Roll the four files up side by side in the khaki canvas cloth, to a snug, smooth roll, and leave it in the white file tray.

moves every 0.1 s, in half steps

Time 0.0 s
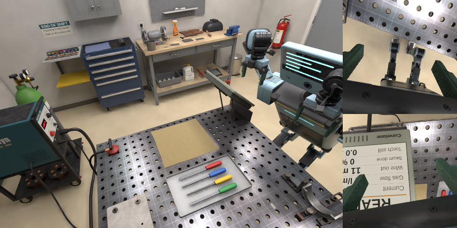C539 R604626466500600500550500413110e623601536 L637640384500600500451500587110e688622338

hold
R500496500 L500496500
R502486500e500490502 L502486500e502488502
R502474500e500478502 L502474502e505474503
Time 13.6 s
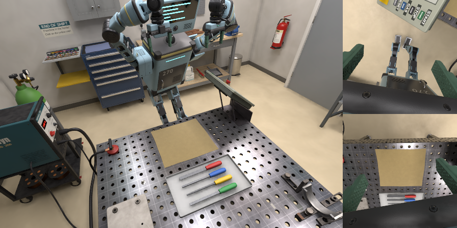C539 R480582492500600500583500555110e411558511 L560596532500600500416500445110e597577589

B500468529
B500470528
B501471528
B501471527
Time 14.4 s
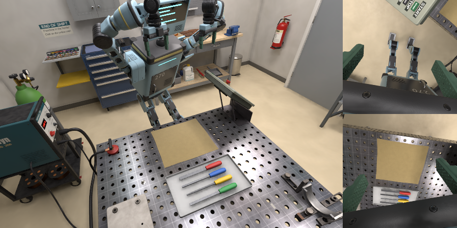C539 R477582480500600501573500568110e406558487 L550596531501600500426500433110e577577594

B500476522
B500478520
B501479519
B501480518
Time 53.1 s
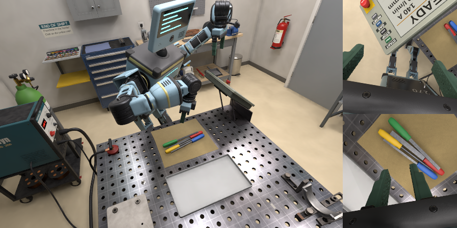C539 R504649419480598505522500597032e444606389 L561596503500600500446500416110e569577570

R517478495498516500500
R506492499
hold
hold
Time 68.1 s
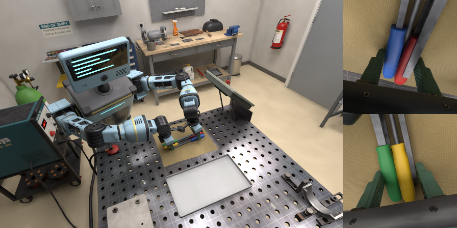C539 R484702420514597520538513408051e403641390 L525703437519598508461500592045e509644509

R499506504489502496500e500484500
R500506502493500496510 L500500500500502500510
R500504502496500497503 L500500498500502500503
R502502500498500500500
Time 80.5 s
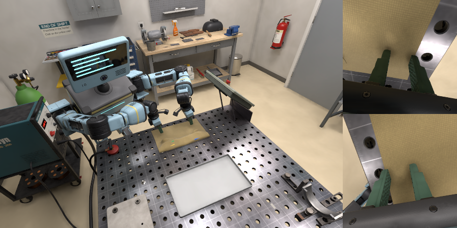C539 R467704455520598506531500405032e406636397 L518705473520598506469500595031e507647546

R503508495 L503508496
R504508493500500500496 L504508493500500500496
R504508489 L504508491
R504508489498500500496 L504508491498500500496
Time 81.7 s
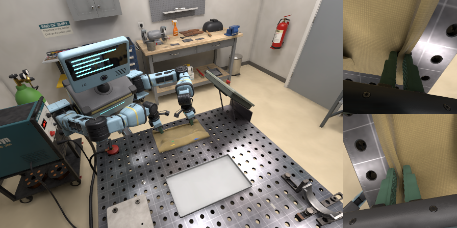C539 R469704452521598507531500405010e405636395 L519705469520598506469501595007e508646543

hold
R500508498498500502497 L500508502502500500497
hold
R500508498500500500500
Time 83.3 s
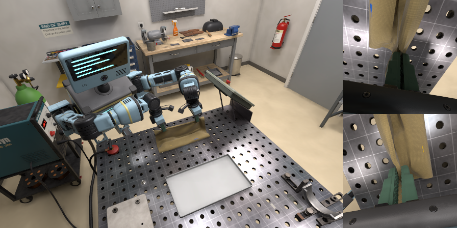C539 R477678427519598506531500405007e398628390 L527680447519598508469499595002e509635521

R531512416 L530510422
R530528420 L529524424
R526550430 L525544434
R522560441 L522556443
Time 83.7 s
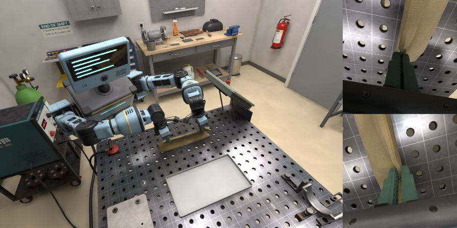C539 R483685411519598506531500405007e398634387 L532686431519598508469499595002e507637504

R516562458 L516560460
R509552475500500500540 L509552475498500498540
R504530491500500500540 L504530489498500500540
R501504496500500500540 L505506497498500500540
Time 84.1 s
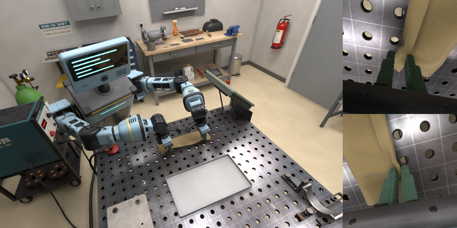C539 R485694406519598507531500405007e399640386 L534695426519598507469499595025e506643498

R487494495500500500540 L511492504500500500533
R473492493500500500540 L524492511e500490502
R458502488500500500540 L537502520
R449516488498500500529 L542516525498500498500
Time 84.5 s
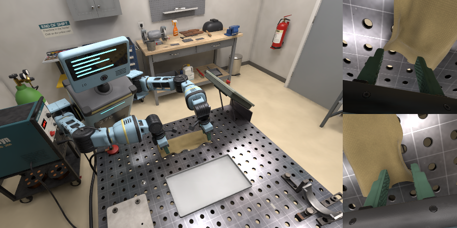C539 R478694404519598506531500405043e395639381 L540695429519598507469499595051e506641498

R459534490495500497500 L535534519495500497500
R477540491491500496500 L523540507489500496500
R494532487489500496500 L514534491487500495500
R507518477487500495496e502494502 L511518478487500495496
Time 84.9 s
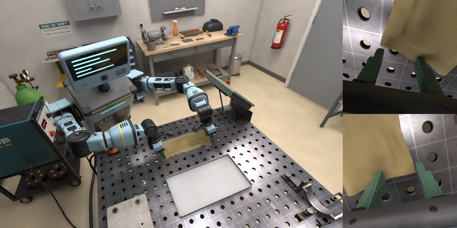C539 R474701402522597499531492405050e390640376 L545702429522598500469507595050e507646503

R513506466487500495500 L511506467487500495500
R514500460487500495500 L514500460487500495496
R514498458488500498496 L514498458489500496500
R513496464490500498500 L513498464491500496496
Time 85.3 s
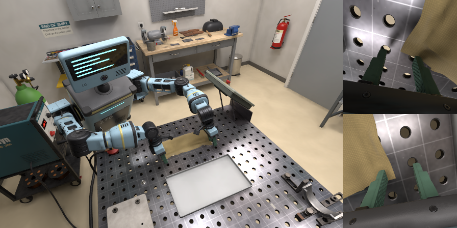C539 R477701393524596490530483406042e390639377 L548702421525596491470517594039e506647499

R508482481498500500496 L508484481498498500500
R504466503506500501500 L498466500505498503496
R500450522510500502496 L487450516509500504500e496466499
R500446543509498504540 L478446528510500502540
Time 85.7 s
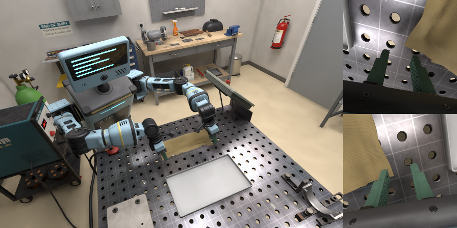C539 R477693395524597494531487406036e390636378 L547694422523597495469513594035e505644496

R499454565509498504540 L464454546510498502540
R500472582509498504536 L453470560509498504540
R502488582509500504500 L453484562509498504530
R502498574509500504500 L457498555511500504500
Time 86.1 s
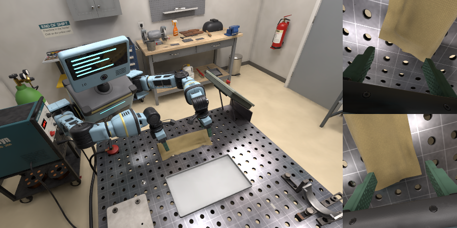C539 R478687411521598501532494405079e394633382 L537688434522598502467506594079e508640507

R500504559509498504500 L465504544511500506500
R499506545509498504500 L473506533509498506500e502494521
R499504524 L484504519505498503500
R498502508504500501500
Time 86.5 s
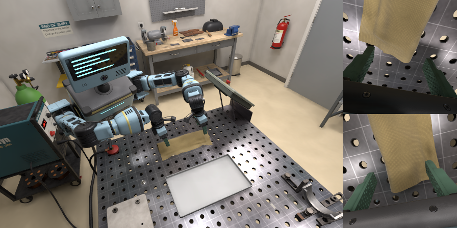C539 R478688419519598506533499406079e397635385 L533689440519598507467500594079e509639512

R500500500 L500500500502500500500
hold
hold
hold
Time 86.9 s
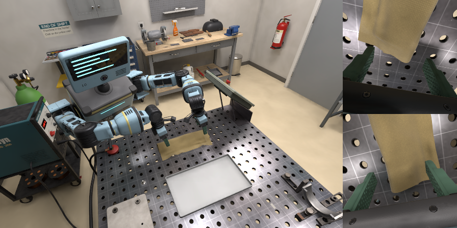C539 R478688419519598507533500406079e397635385 L533689440519598508467499594079e508639512

R497518504494500511500 L500518500498502500500
R493536505489502522500 L500536500
R495546507493502517500 L502546500
R498544502 L500544500
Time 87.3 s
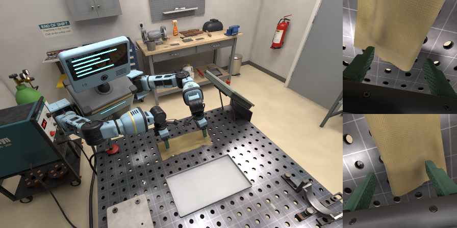C539 R477696420509600502532499405079e401637390 L533697440519598507468500595079e509642512

R498540498 L498540500
R500534500500500500497 L498534500500500500497
R502526500 L500526500
R502518500500500500497 L502518500
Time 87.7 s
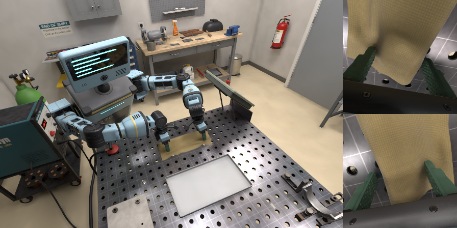C539 R477703420508600502532499405075e402641389 L533703440519598507468500595076e509646512

R500510500500500500497 L500508498498500500497
L500504500
R500502500500500500496 L500502500500500500496
hold
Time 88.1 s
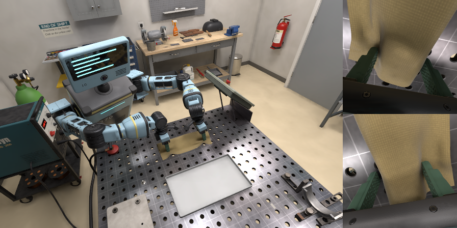C539 R477704420508600502532499405069e402642390 L533704440519598506468500595069e509646512

hold
R498500500500500500497 L500500500500500500497
hold
R500500500500500500497 L500500500500500500497
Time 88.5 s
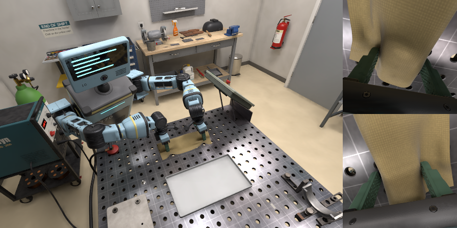C539 R477704420508600502532499405063e402642389 L533704440519598506468500595063e509646512

hold
R500500500500500500497 L500500500500500500497
hold
R500500500500500500497 L500500500500500500497
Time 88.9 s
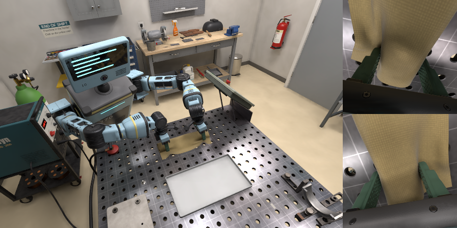C539 R477704420508600502532499405057e402642389 L533704440519598506468500595057e509646512

hold
R500500500500500500497 L500500500500500500497
hold
R500500500500500500497 L500500500500500500497
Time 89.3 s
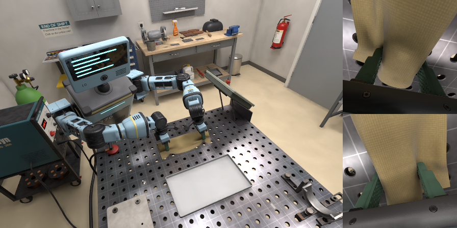C539 R477704420508600502532499405052e402642389 L533704440519598506468500595051e509646512

hold
R500500500500500500497 L500500500500500500497
hold
R500500500500500500497 L500500500500500500497
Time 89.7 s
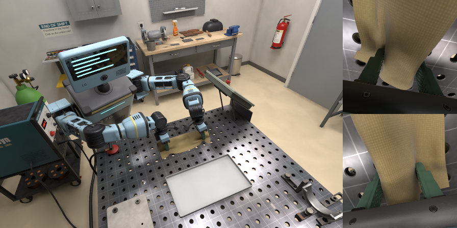C539 R477704420509600502532499405048e402642389 L533704440520598506468500595047e509646512

hold
R500500500500498500497 L500500500500500500497
hold
R500500502502500500497 L500500500500500500497
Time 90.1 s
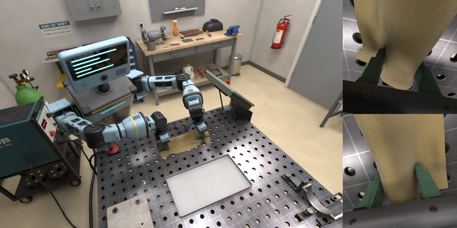C539 R477703420508600502533499405046e402642389 L533704440520598506468501595046e509646512

hold
R500500500500500500497 L500502502502500500497
hold
R500500500500500500497 L500502500500500500497
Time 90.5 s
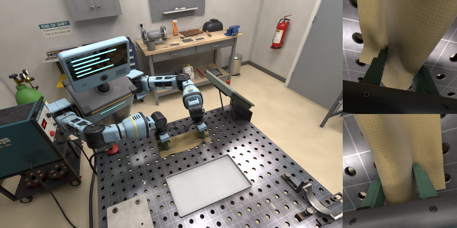C539 R477703420508600502532499405038e402642389 L533704440520598507468500595038e509646512

hold
R500500500500500500497 L500502500500500500497
hold
R500500500500500500497 L500500500500500500497
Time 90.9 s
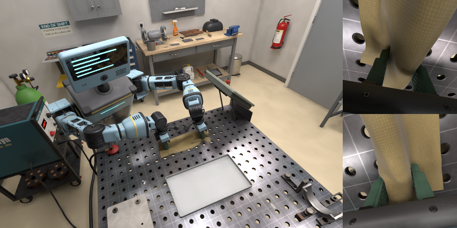C539 R477704420508600502532500405033e402642389 L533704440520598506468500595033e509646512

hold
R500500500500500500497 L500498500500500500497
hold
R502500500500500500497 L500500500500500500497
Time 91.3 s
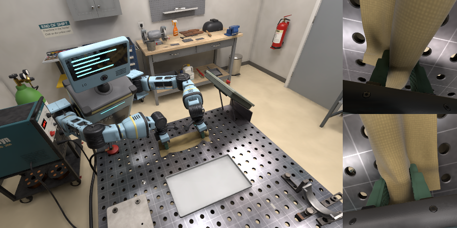C539 R477704420508600502532499405030e402642389 L533704440520598506468500595027e509646512

hold
R500500500500500500497 L500500500500500500497
hold
R500500500500500500497 L500500500500500500497
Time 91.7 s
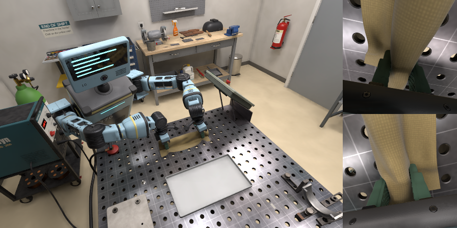C539 R477704420508600502532499405030e402642389 L533704440520598506468500595025e509646512

hold
R500500500500500500497 L500500500500500500497
hold
hold
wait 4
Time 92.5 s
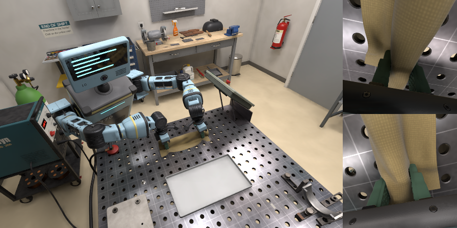C539 R477703420508600502532499405029e402642389 L533704440520598506468500595025e509646512

hold
hold
hold
hold
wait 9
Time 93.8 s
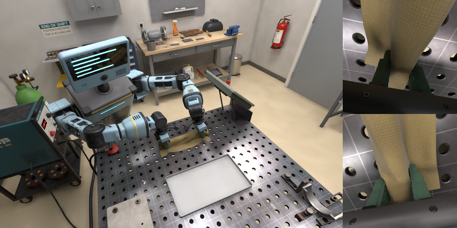C539 R477703420508600502532499405029e402642389 L533704440520598506468500595025e509646512

hold
hold
hold
hold
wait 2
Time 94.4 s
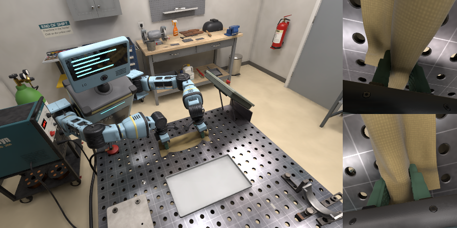C539 R477703420508600502532499405029e402642389 L533704440520598506468500595025e509646512

hold
hold
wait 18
L500500500502500500500
hold
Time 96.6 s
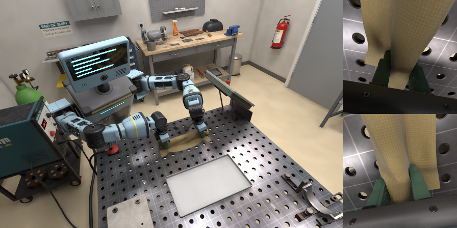C539 R477703420508600502532499405029e402642389 L533704440520598507468500595025e509646512

hold
hold
hold
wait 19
R500502500502500500500
